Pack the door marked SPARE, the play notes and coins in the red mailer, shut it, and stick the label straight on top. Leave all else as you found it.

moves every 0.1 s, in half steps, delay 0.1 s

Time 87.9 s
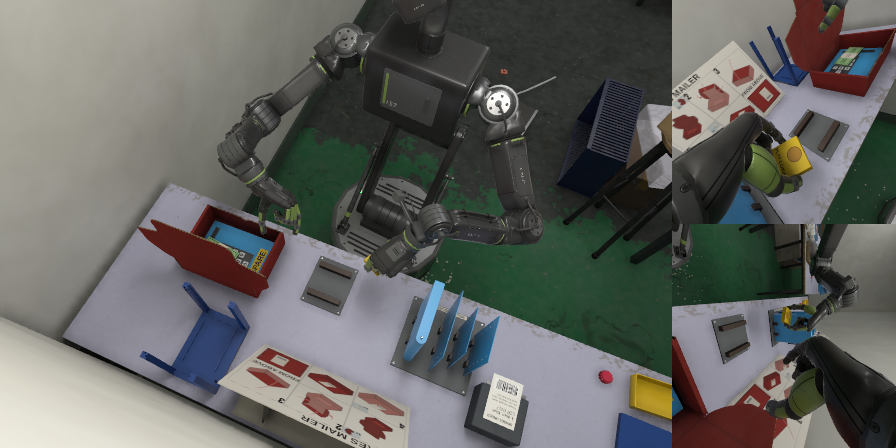C562 R471748377494574433600508501041t515508625i515586626m506543575r490540566l479539559e452751467 L533774366489598514580500560035t516490624i515426625m507455562r490457556l478458551e625759385

R502498500
hold
L502498500t500485499
hold
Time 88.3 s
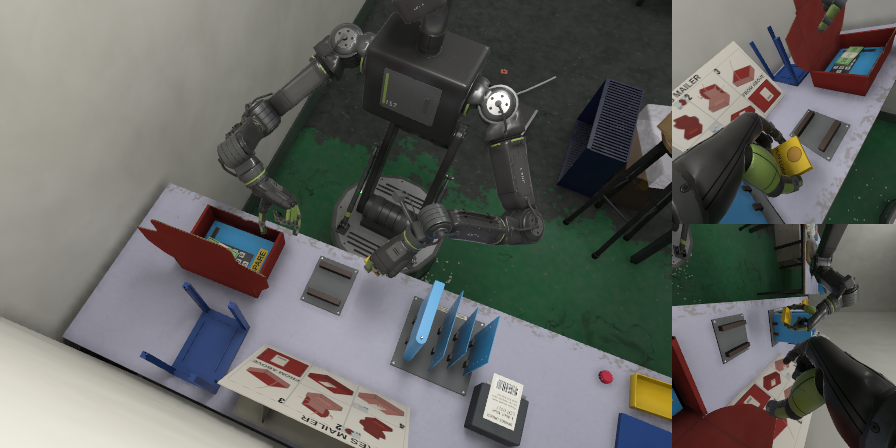C562 R471748377494574433600508501041t515508625i515586626m506543575r490540566l479539559e452751466 L533774365490599513580500560035t516490624i515426625m507455562r490457556l478458551e625759385

L502498502
Re511510489
Re528524477 Le502496496
R504498502500500502500e539528468
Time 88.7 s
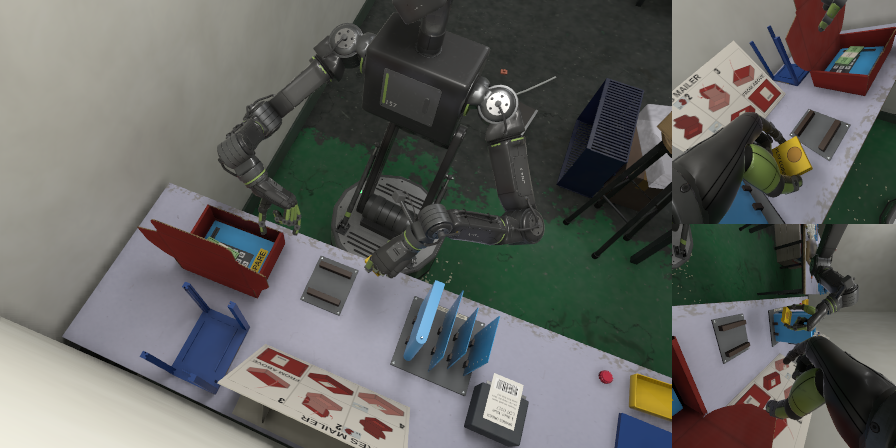C562 R471748377494574433600508501041t515508625i515586626m506543575r490540566l479539559e453752466 L533774365490599514580500560035t516490624i515426625m507455562r490457556l478458551e626759385

Re545528466
Re548524464
R502498502e548518464
R502496502500500500500e548512464
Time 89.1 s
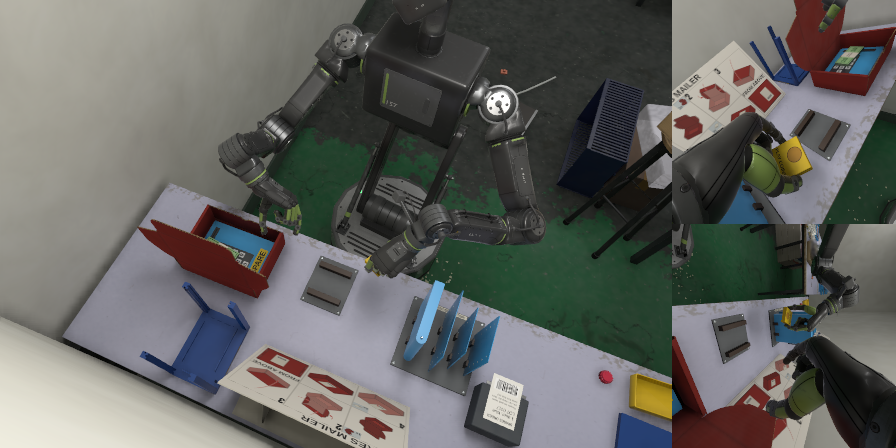C562 R471748377494574433600509501041t515508625i515586626m506543575r490540566l479539559e462759459 L533774365490599513580500560035t516490624i515426625m507455562r490457556l478458551e626758385

Re534508475
hold
Lt499484498i502515497
hold
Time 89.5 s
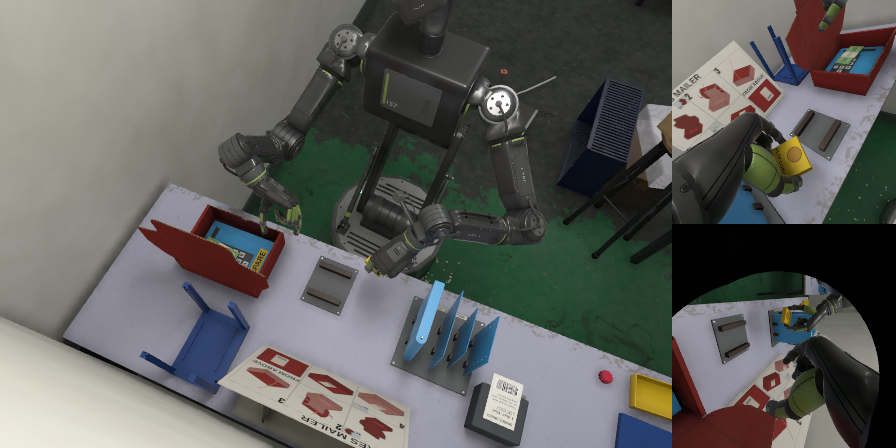C562 R471748377494574433600509501041t515508625i515586626m506543575r490540566l479539559e469761454 L533774365490599514580500560035t516490624i515426625m507455562r490457556l478458551e626758385

hold
R500498502
B502494498
B506483495
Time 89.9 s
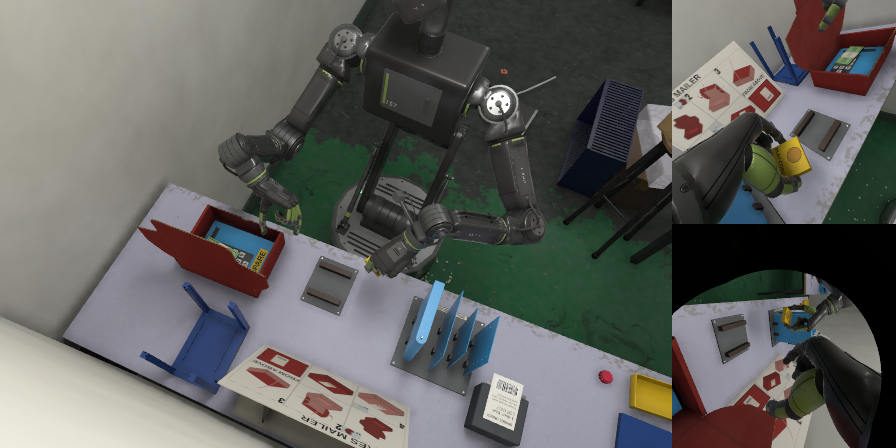C562 R471748377494574433600509501041t515508625i515586626m506543575r490540566l479539559e469761454 L533774365490599514580500560035t515490624i515426625m507455562r490457556l478458551e626758385

B511469491
B515458487
B517449484
B519444483
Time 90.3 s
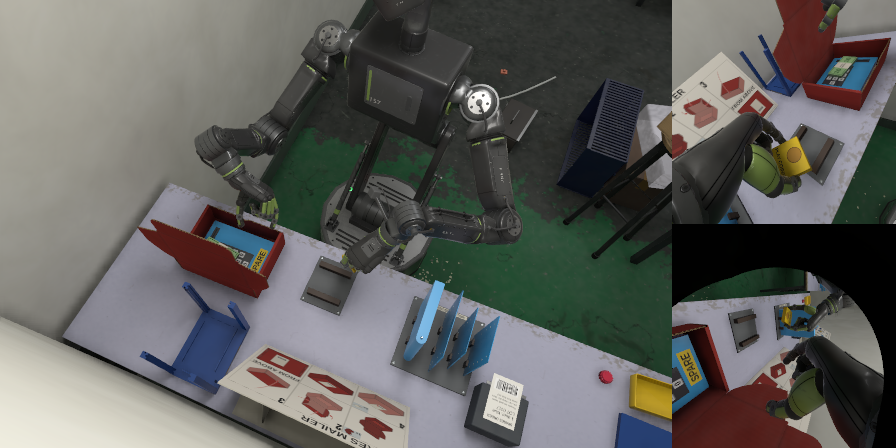C562 R452748383491574433600509497041t515508625i515586626m506543575r490540566l479539559e455761459 L513774369490599514582500558035t515490624i515426625m507455562r490457556l478458551e610758385

B520443483
B519445483
Lt502484499 B517450485
B514457487
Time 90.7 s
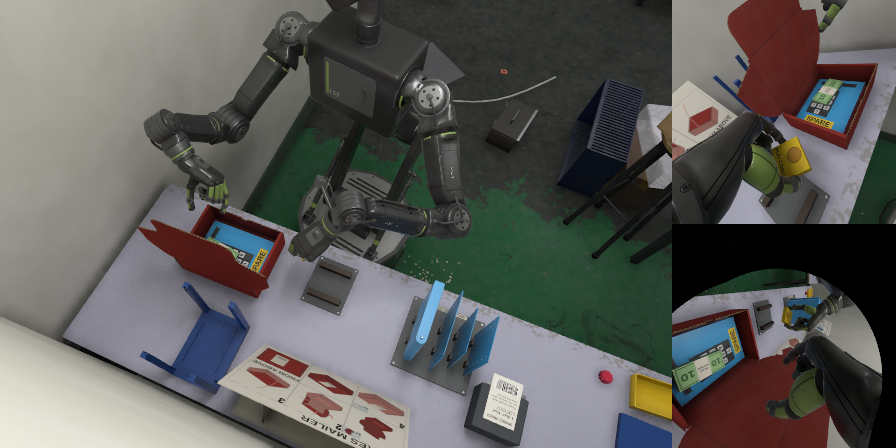C562 R420748394488574434599509492041t515508625i515586626m506543575r490540566l479539559e429761469 L481774377491599514584500554035t515490624i515426625m507455562r490457556l478458551e580758388

B511468490
B507481494
hold
hold
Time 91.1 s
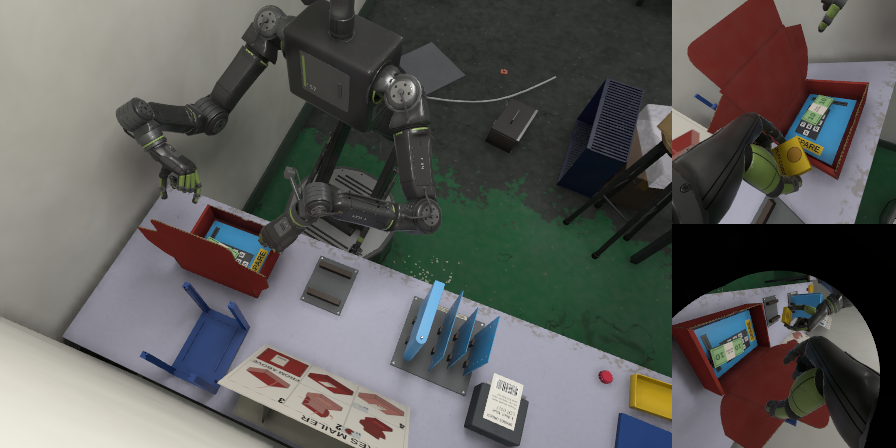C562 R405748401487574434599508490041t515508625i515586626m506543575r490540566l479539559e413761476 L465774382492599514586500551035t516490624i515426625m507455562r490457556l478458551e562758391

hold
hold
L491498505500500500500
hold
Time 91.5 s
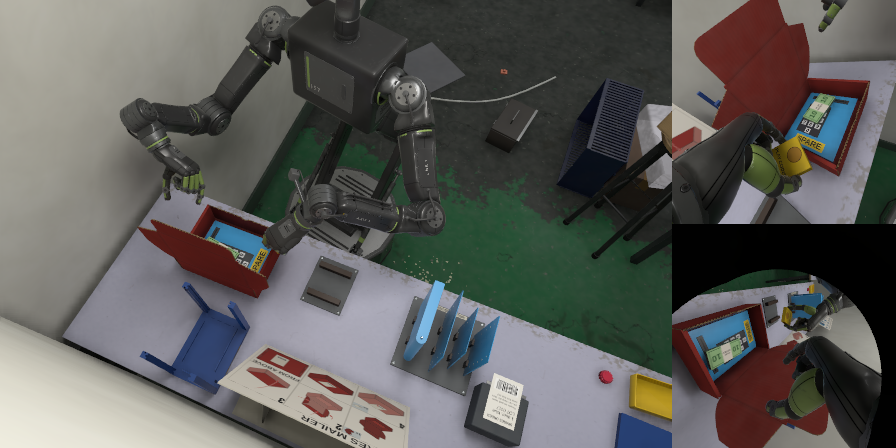C562 R407748400487574434599509490041t515508625i515586626m506543575r490540566l479539559e413761476 L468774381491599515586500552035t516490624i515426625m507455562r490457556l478458551e562758391

hold
hold
hold
hold
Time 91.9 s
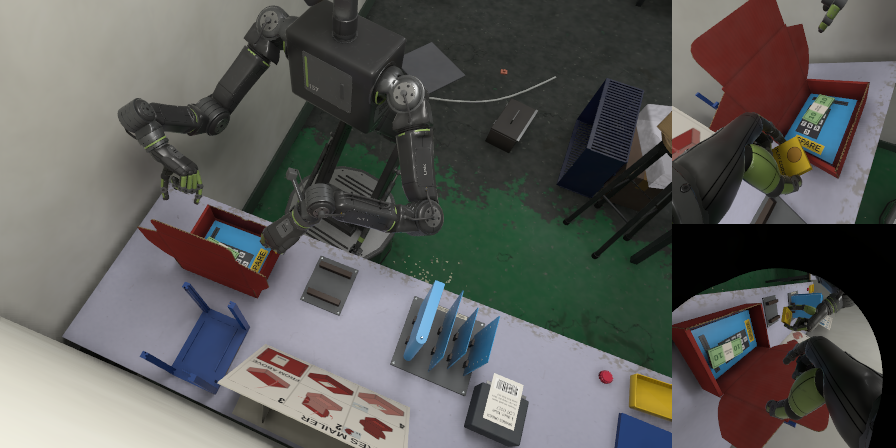C562 R406748400487574434599509490041t515508625i515586626m506543575r490540566l479539559e413761476 L467774382491598515586500552035t516490624i515426625m507455562r490457556l478458551e561758391

L477504508
L453514512
L428522517
L416528520
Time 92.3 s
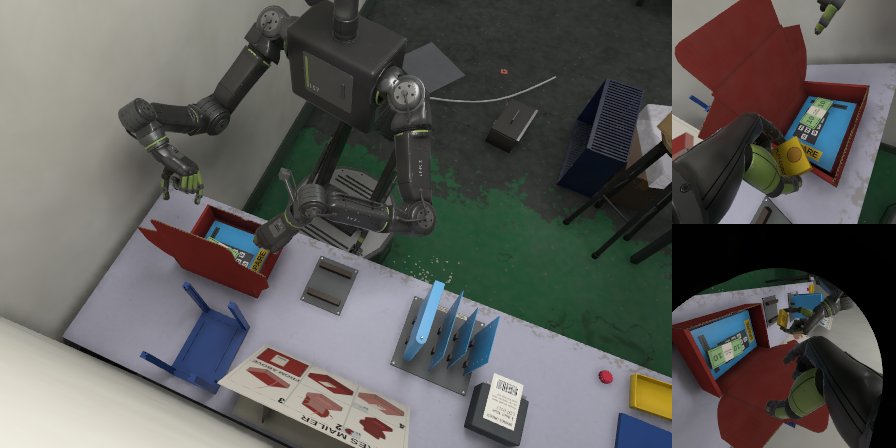C562 R407748400487574434599509490041t515508625i515586626m506543575r490540566l479539559e413761476 L460777383491598515586500552035t516490624i515426625m507455562r490457556l478458551e557759391

L428540519
L455552514
L479552508
L496540504
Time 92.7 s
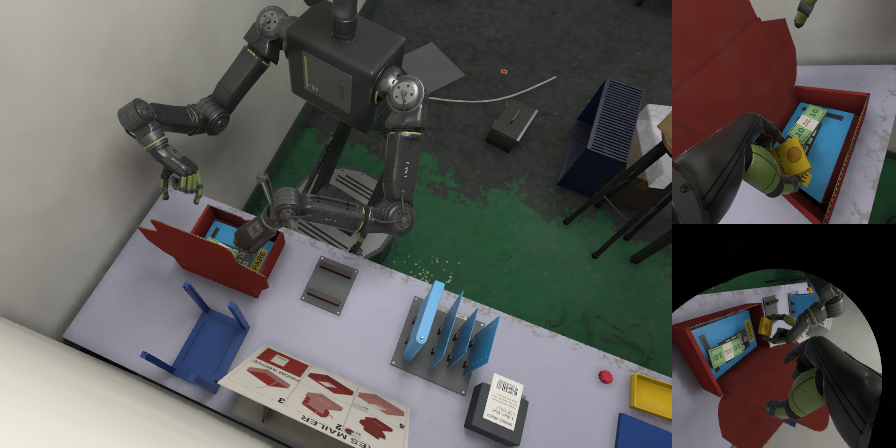C562 R406748400487574434599509490041t515508625i515586626m506543575r490540566l479539559e413761476 L446787387491598515586500551035t516490624i515426625m507455562r490457556l478458551e544763393

L502522502
hold
hold
L502498502
L502502502
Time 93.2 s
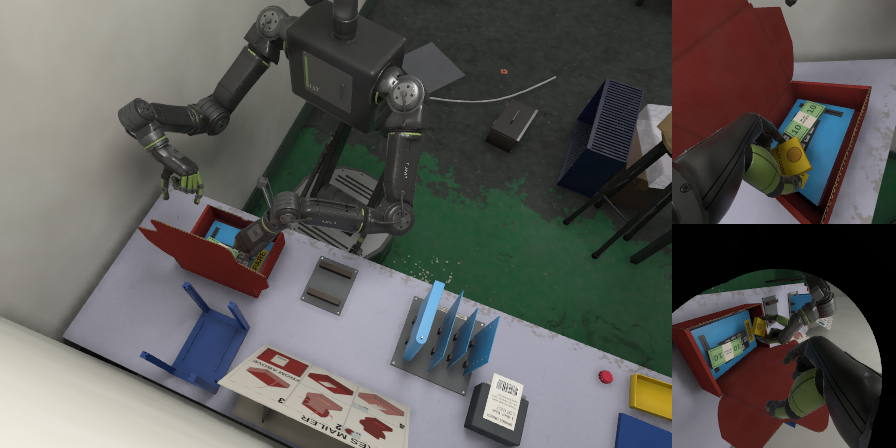C562 R406748400487574434599509490041t515508625i515586626m506543575r490540566l479539559e413761476 L446791387491598515586500551035t516490624i515426625m507455562r490457556l478458551e544766395

L502516502
L500532504
L500542504
L500544504
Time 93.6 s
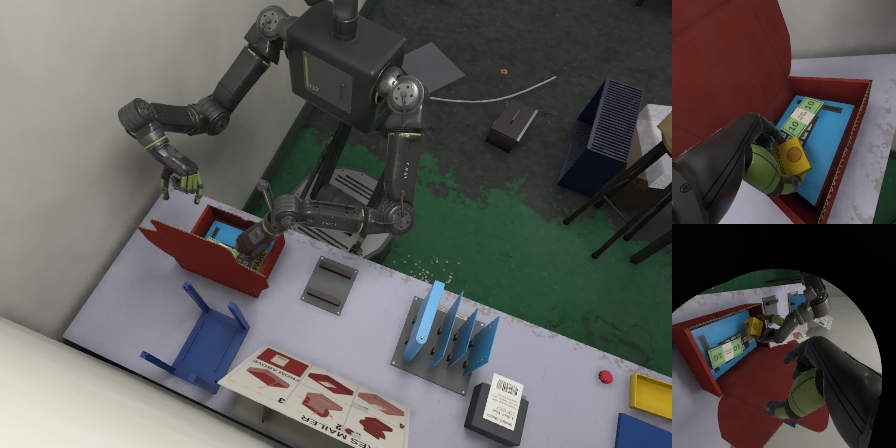C562 R406748400487574434599509490041t515508625i515586626m506543575r490540566l479539559e413761476 L446796387491598515586500551035t516490624i515426625m507455562r490457556l478458551e545768396

L502538502
L500528502
L500522504
L500520504
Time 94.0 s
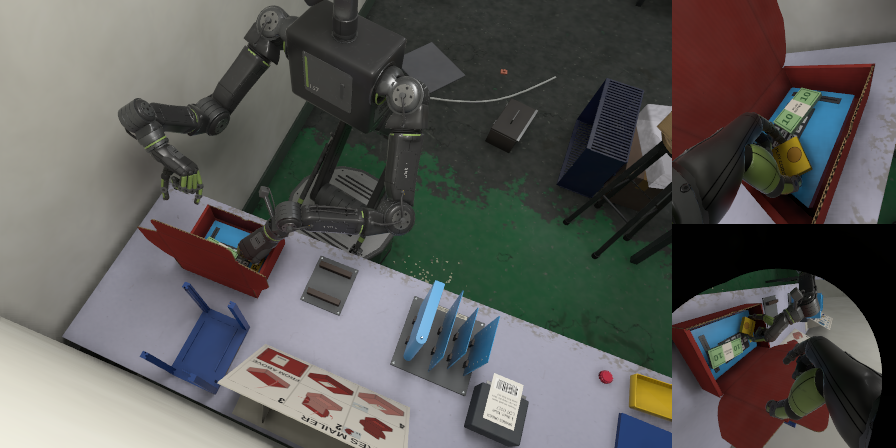C562 R406748400487574434599509490041t515508625i515586626m506543575r490540566l479539559e413761476 L446804387491598515586500551035t516490624i515426625m507455562r490457556l478458551e546771399

L502512502
hold
hold
R500498500 L502504502t500488499i501511498
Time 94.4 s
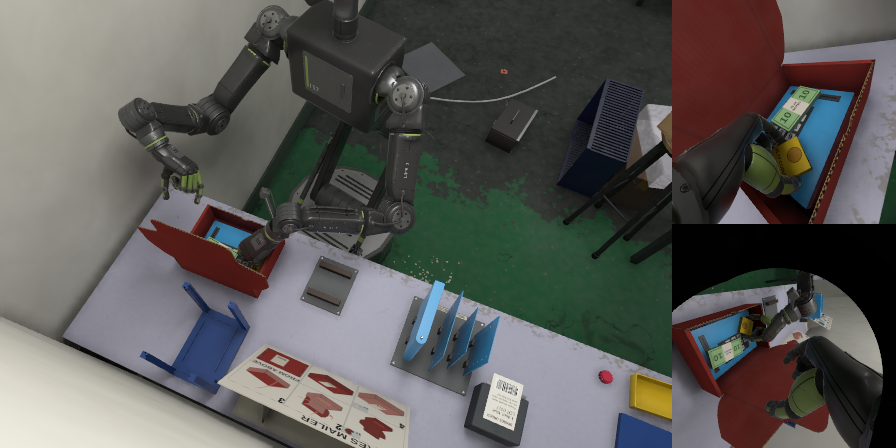C562 R407748400487574434599509490041t515508625i515586626m506543575r490540566l479539559e413761476 L445806388490598514586501551035t516491624i515427625m507455562r490457556l478458551e546772399

R500496500e489496507 L502502502t500496500i500503500
Re485494511 L502496502t500501500i500499500
L502486502t500503500i500496500
Re491496509 L502464500t500504500i500495500
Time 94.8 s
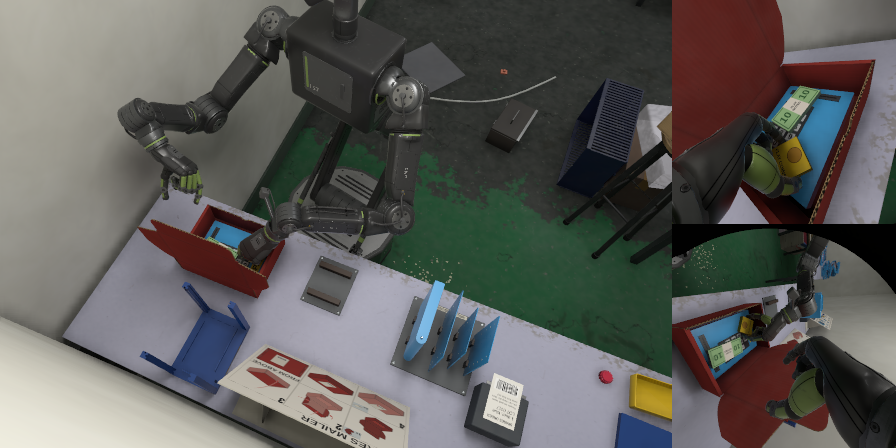C562 R406748400487574434599509490041t515508625i515586626m506543575r490540566l479539559e411760478 L446805388491598515586501551038t516493624i515425625m507455562r490457556l478458551e546772399

L504444498t500505500i500489500m500501505r500502503l500502504
R502498504e487496511 L506438497t499500500i500492500m500502507r500501503l500501503
Re487496511 L506440497498502500500t499496500m500502507r500502507l501502506
L505446494492510499500t500496500m500500506r500500504l501500503
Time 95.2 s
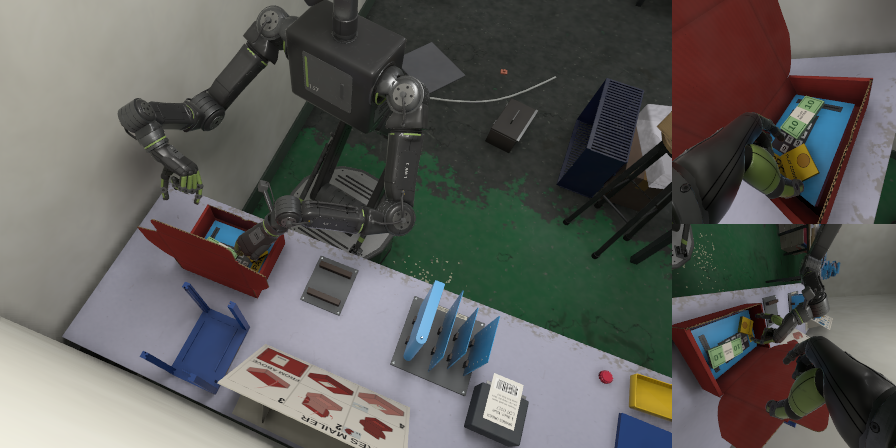C562 R406748400487574434599509490041t515508625i515586626m506543575r490540566l479539559e409759480 L446795387491599514586501551045t515496624i515415625m507457568r490458559l478460554e545768397

Re489494509 L503452490486516501500t500497500m500500505r500500502l500500503
L505460486482522500500r500500502l500500502
R500498500e489492507 L505462484478526502500
R491496489 L507464485478526502500r500500502
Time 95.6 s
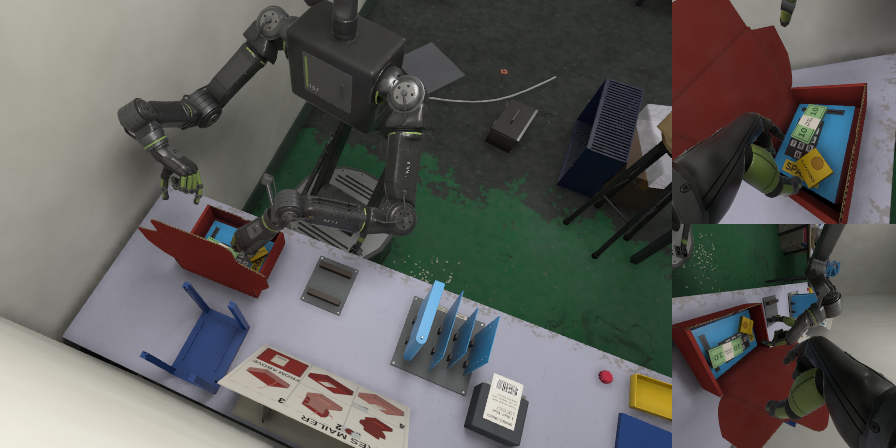C562 R406748400487574434599509490041t515508625i515586626m506543575r490540566l479539559e407759482 L447785384492600504592506539042t515492624i515415625m507457574r490459563l478460558e545763393

R478494478 L507466485478526502500r500500502l501500501
R471494471 L506466482476526502500e513472485
R469492469 L508466483476526502500r500501501
R471492469 L508464483478526504500
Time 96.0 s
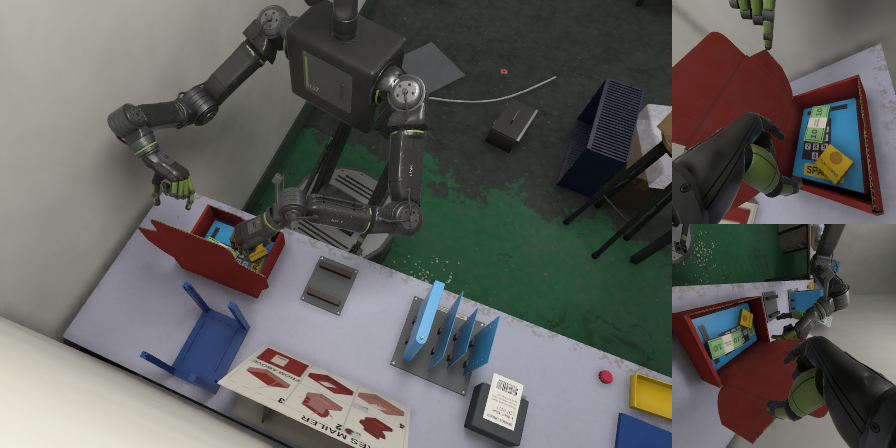C562 R401747394487574434599509490041t515508625i515586626m506543575r490540566l479539559e406754480 L448778379490599488598513518041t515492624i515415625m507457574r490459566l479460559e548758390

R471494471 L507466485478528502500
R475500472 L507464485476528502500
R482508474 L508466483476526502500
R488512477 L508464483476526502500
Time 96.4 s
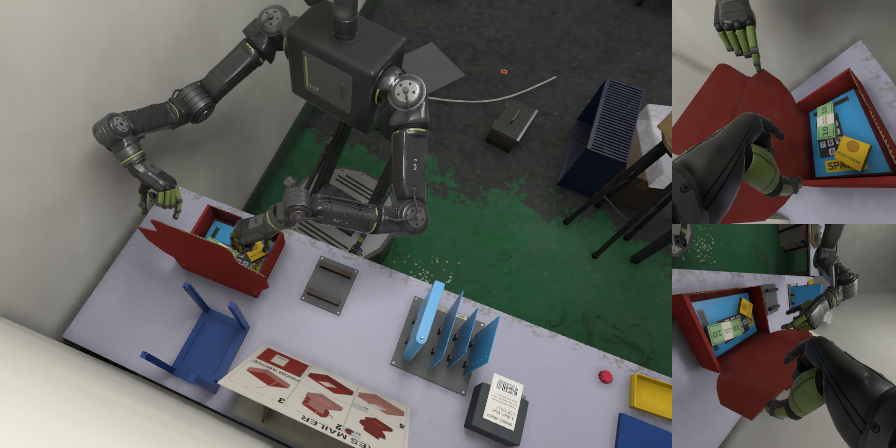C562 R395747387487574434599508490041t515508625i515586626m506543575r490540566l479539559e406746475 L449771374484595473599515495041t515492624i515415625m507457574r490460566l479460559e551753388

R492512481 L508466483478526502500
R497508492 L508466483478526504500
R500500500 L508466483478526502500
L508464483476526502500
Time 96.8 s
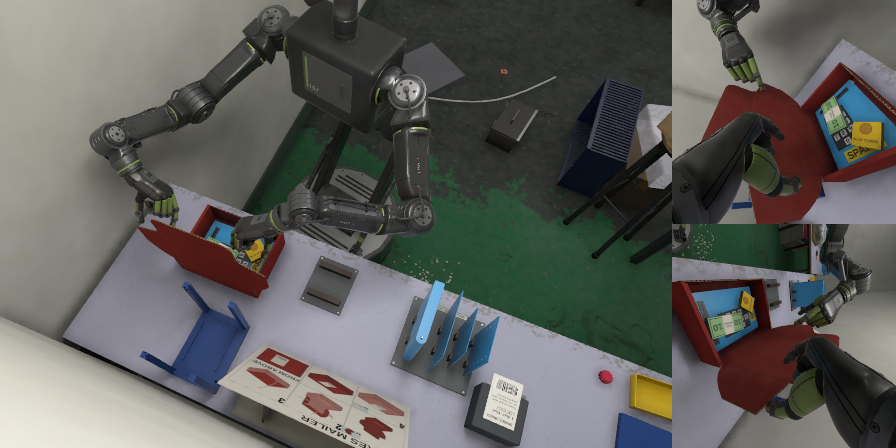C562 R393750383487574434599509490041t515508625i515586626m506543575r490540566l479539559e407743473 L450763369476589461595514472041t515492624i515415625m507457574r490460566l479460559e553749386

L508464483476526502500
L508468483476528502500
L508468483476528502500
L507468485478526502500
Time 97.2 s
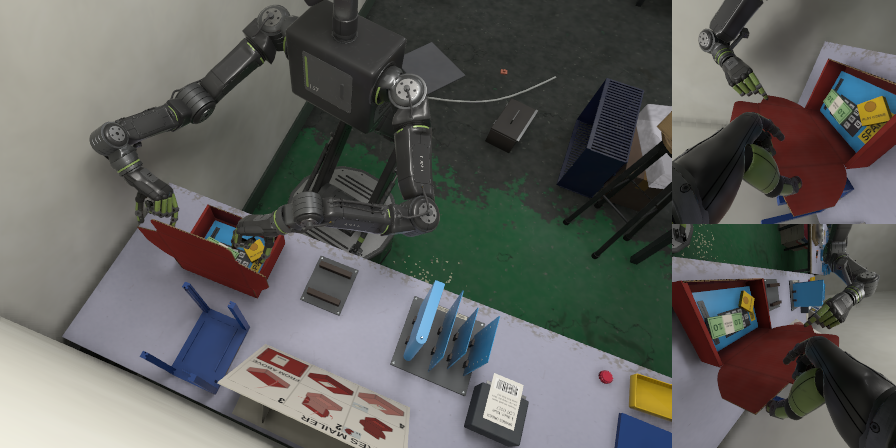C562 R393750384487574434599509490041t515508625i515586626m506543575r490540566l479539559e407743473 L451756365466581452587508451041t515492624i515415625m507457574r490460566l479460559e555745385

L507470485480522502500
L507474489484518502500
L505482492488512501500
L502490498494506499500
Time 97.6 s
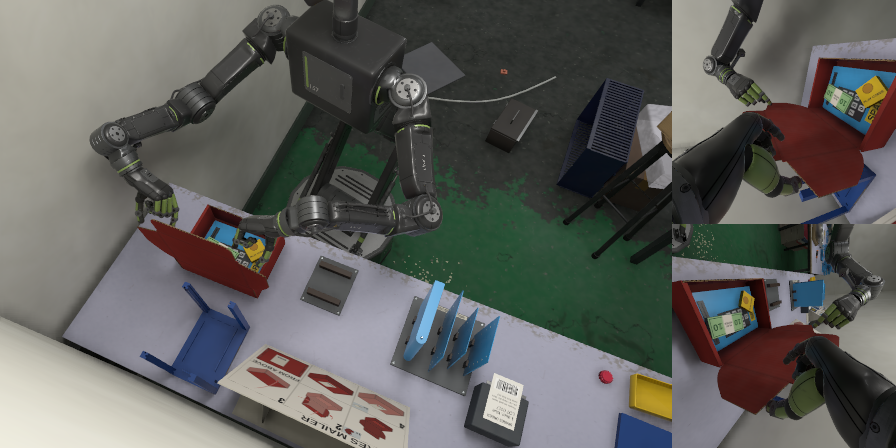C562 R393750384487574434599509490041t515508625i515586626m506543575r490540566l479539559e407743473 L452750361456573447578501437041t515492624i515415625m507457574r490460566l479460559e557743385

hold
hold
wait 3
L500500504
hold
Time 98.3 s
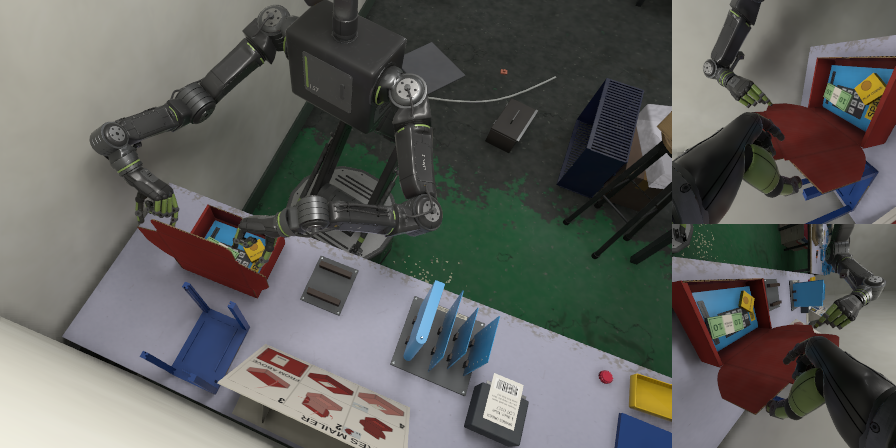C562 R393750384487574434599509490041t515508625i515586626m506543575r490540566l479539559e407743473 L452750361456572447577500436041t515492624i515415625m507457574r490460566l479460559e556742384

hold
hold
R489498485502496500500 L499504486502504500500
R479498470504492500500 L499510468504508500500
R483504472504494498500 L499516466504506500500
